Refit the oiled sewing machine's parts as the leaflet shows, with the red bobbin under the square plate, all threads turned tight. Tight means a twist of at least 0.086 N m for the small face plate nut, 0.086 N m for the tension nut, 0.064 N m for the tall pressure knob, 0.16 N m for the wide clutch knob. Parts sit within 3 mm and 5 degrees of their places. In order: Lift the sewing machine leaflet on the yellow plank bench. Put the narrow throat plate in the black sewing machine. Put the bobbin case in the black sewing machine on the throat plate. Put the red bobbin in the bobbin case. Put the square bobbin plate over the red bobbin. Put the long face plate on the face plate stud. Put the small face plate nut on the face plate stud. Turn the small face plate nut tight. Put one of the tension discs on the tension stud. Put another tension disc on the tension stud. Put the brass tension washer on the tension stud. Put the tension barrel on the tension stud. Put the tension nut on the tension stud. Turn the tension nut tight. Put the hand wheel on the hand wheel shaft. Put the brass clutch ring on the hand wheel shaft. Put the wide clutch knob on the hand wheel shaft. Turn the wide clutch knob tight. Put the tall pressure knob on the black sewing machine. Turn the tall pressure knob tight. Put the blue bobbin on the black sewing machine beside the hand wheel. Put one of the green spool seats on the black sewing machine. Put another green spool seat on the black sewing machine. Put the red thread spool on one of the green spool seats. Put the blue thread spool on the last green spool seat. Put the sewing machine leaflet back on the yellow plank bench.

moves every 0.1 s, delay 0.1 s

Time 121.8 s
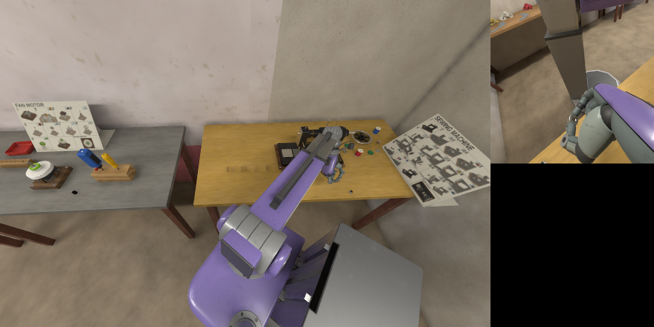C553 R614682361565569467430537439000t518534604i518561604m507533570r492528565l484531556e585635378 E445553

B523532499
B518525500
B513519501
B508511500
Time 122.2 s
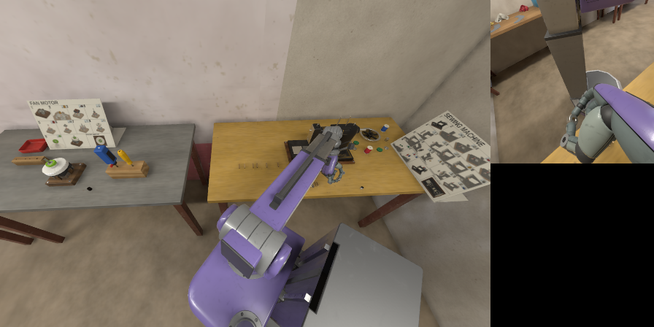C553 R611683361565569467430537439000t518534604i518561604m507533570r492528565l484531556e582637378 E445553

hold
hold
hold
hold
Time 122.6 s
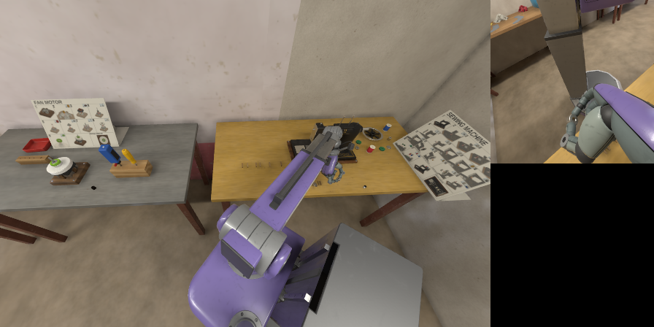C553 R612681364565569468430536438000t518534604i518561604m507533570r492528565l484531556e583635381 E445553

hold
R495497509498496498500
R490495520496490497500
R484493536493483494500
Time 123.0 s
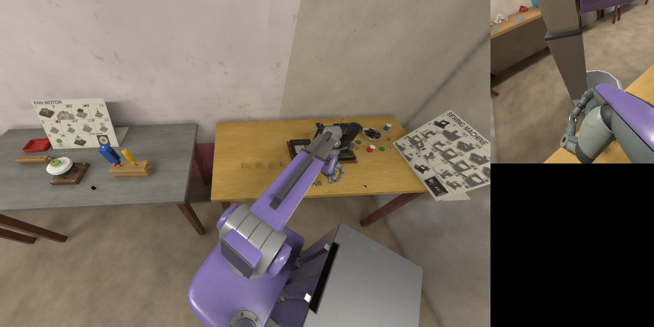C553 R613682362566568469432536436000t518534604i518561604m507533570r492528565l484531556e583636378 E445553

R479491547491478492500
R476489554489476489500
R475488556487475487500
R475488558488475486500
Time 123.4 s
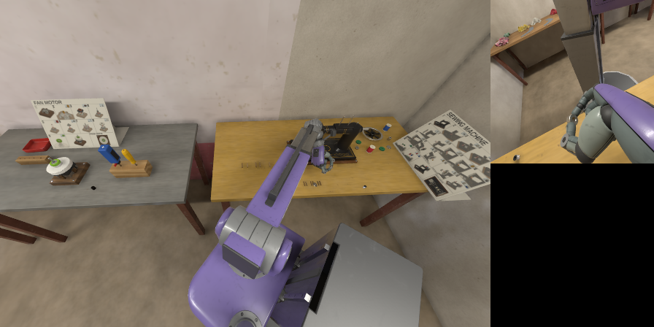C553 R606678379579558481456533417000t518534604i518561604m507533570r492528565l484531556e566638392 E445553

R475489558489475485500
R475489557488477483500
R474489558487480481500
R474488558484485479500
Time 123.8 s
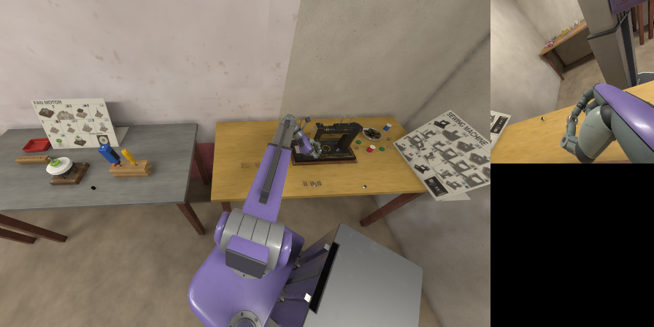C553 R596672406592539501491523403000t518534604i518561604m507533570r492528565l484531556e543644410 E445553

R474489556483490477500
R478490550484495478500
R484493542487499480500
R499495526491500487500
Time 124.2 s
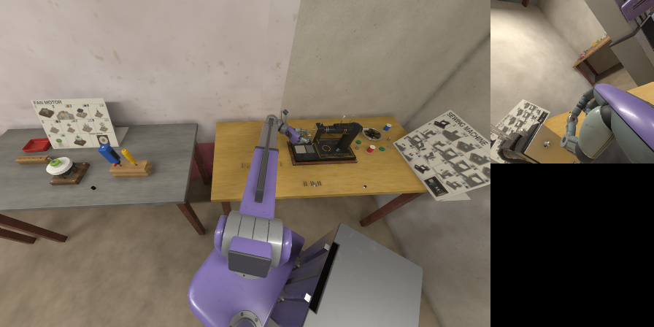C553 R586667429599512510510501401000t518534604i518561604m507533570r492528565l484531556e529657427 E445553

R512498513496500493500
R513498503499500497500
hold
hold
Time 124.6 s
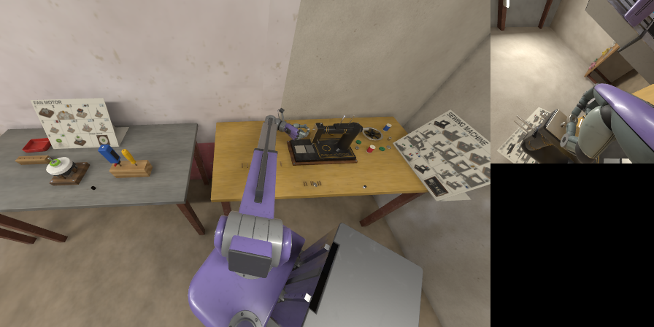C553 R588666436600500509509491401000t518534604i518561604m507533570r492528565l484531556e531664435 E445553

R500499499
hold
Rt501505497i501494497m500500499r500501498
R501499499
R506499499
R511498499500499500500
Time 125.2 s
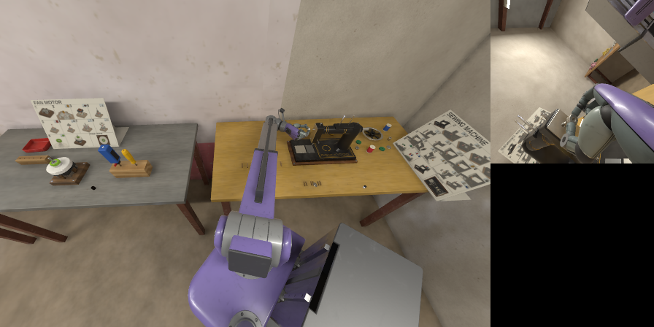C553 R588665436600500509509491401000t518534604i518561604m507533570r492529564l484531556e532664435 E445553

R512498500
R509499500
R504499500
hold
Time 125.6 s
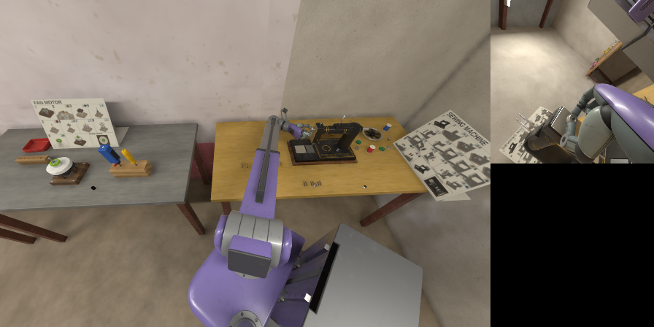C553 R593665436599500510510491401000t518534604i519561604m507533570r492529564l484532556e535664435 E445553

hold
R504499500
R507499500
R507499500
